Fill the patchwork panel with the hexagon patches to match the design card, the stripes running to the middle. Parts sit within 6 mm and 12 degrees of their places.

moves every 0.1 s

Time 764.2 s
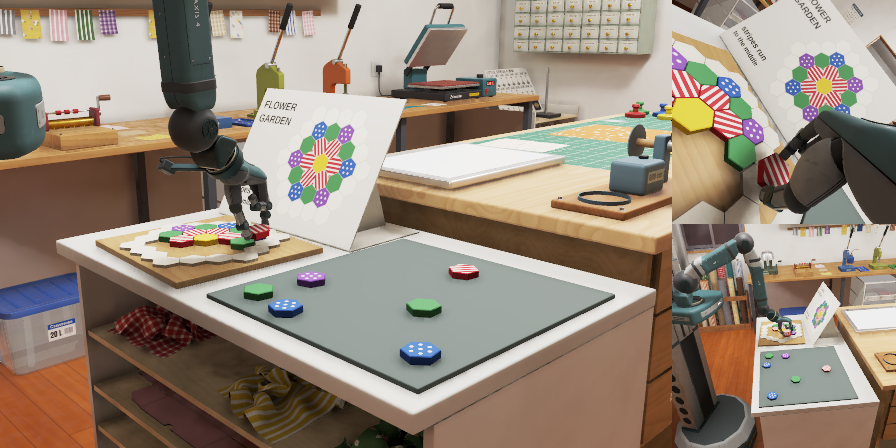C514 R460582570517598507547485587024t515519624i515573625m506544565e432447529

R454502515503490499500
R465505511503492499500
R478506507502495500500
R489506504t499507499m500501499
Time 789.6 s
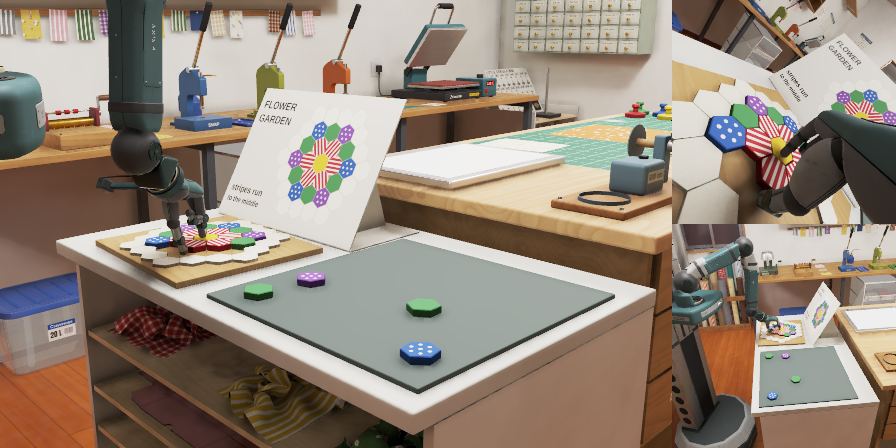C514 R433589574512598516536481591032t515514624i515579626m507544567e421454539

R500495500
R500488500m500500501
R502485497t500501500m500500504
R507486494499501499500i500501500m500500505
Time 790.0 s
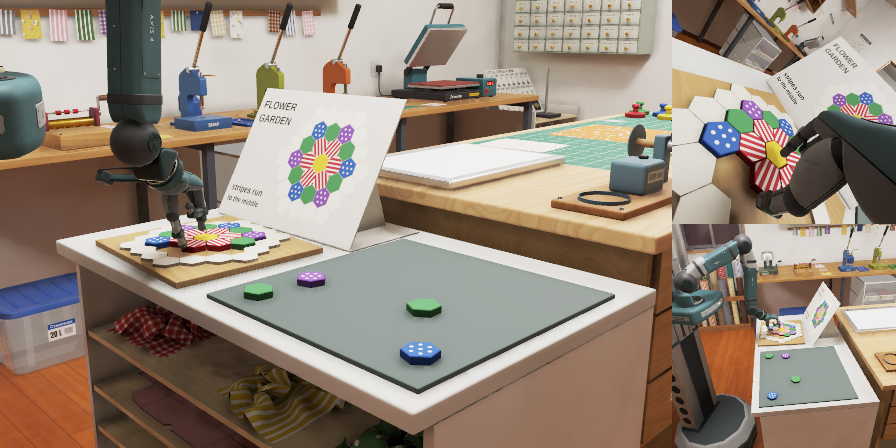C514 R434585573512598516536481591034t515512624i515579626m507544569e420450537

R515490488499503499500m500500505
R525495481498506499500
R534499473497508499500
R540500466497510498500
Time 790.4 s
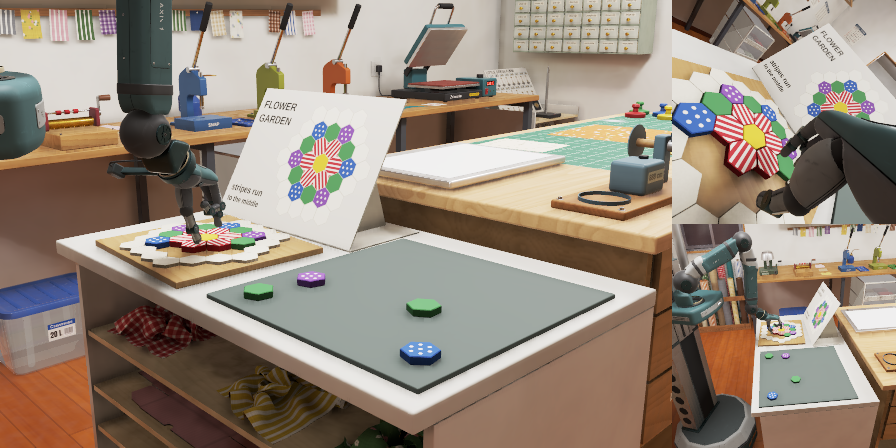C514 R441582567514598513541482589033t515513624i515580626m507543574e426447532

R542500462497510498500
R543500460496510498500
R542500459496510498500
R542500458496510498500
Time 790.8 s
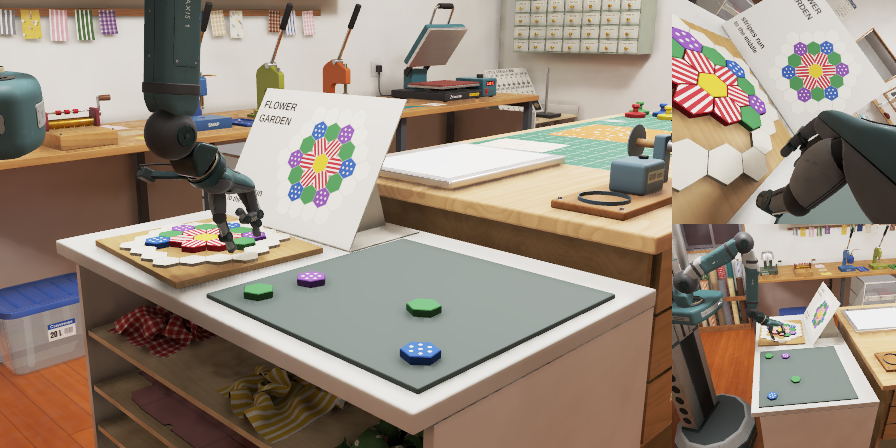C514 R461582550519598504555486582033t515513625i515580626m507543574e439446523

R541500457495510498500
R541500456495511498500
R539500455496511498500
R538500454496510498500
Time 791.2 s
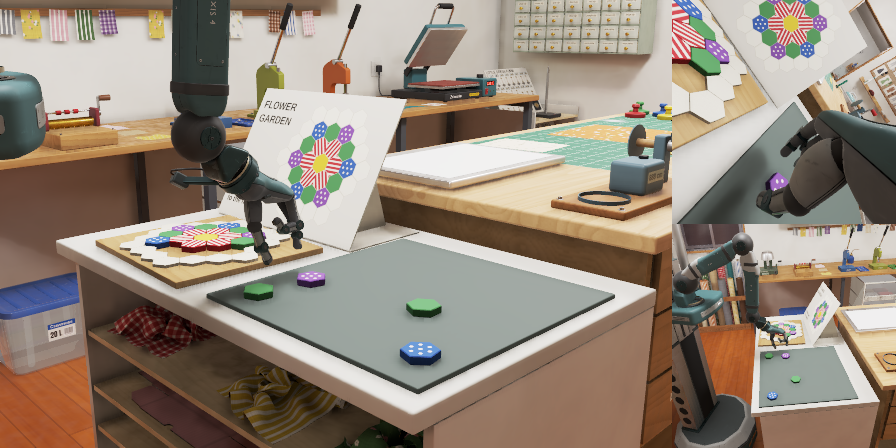C514 R477583533521598496567489574033t515513625i515580626m507543574e449446511

R537500453495510499500
R536499452495510499500
R535499451496510499500
R534500451496509499500
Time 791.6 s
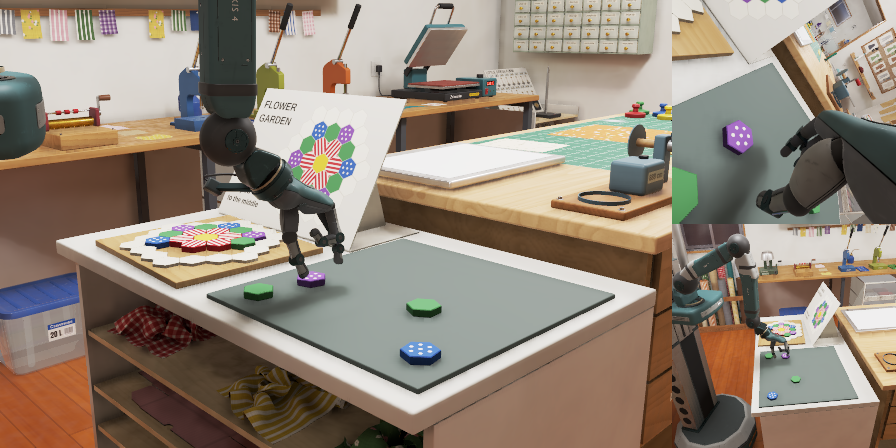C514 R491583516521597488576492565033t515513625i515580626m507543574e456445497

R532500450495509499500
R531500449495509499500
R530500448496509500500
R528500448496509500500
